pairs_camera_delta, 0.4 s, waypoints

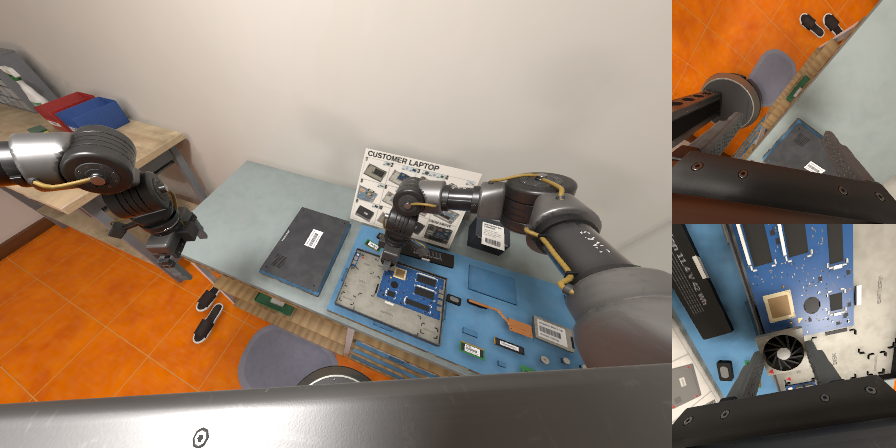R 178 122 768, 0 62 78, -37 72 -58, 57. L -361 77 571, 0 62 78, -5 -78 62, 110. Base. Camera 1583, 0 -62 -78

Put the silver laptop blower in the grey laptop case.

R: position x=-56 y=-3 z=+11 rotation rx=+0.1 ry=-0.1 rz=+0.0 grip=-9 | L: position x=+1 y=+0 z=+0 | base forward=+0 left=+0 turn_left=+0.0
